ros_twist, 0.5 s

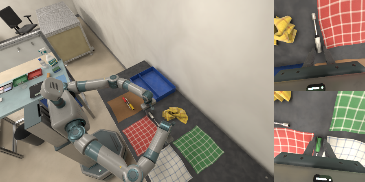R 579 -490 24, 0 0 -100, 1 -100 0, 36. L 624 -213 26, -1 0 -100, -100 1 1, 36. Base. Camera 322 -797 1150, 23 60 -77, 85 -50 -13

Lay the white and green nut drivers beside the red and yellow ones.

right_twist: {linear: {x: -0.001, y: 0.000, z: -0.012}, angular: {x: 0.00, y: 0.00, z: 0.00}}
right_gripper: {position: 0.036}
left_twist: {linear: {x: 0.000, y: 0.000, z: -0.010}, angular: {x: 0.00, y: 0.00, z: 0.00}}
left_gripper: {position: 0.036}
cmd_vel: {linear: {x: 0.000, y: 0.000}, angular: {z: 0.000}}
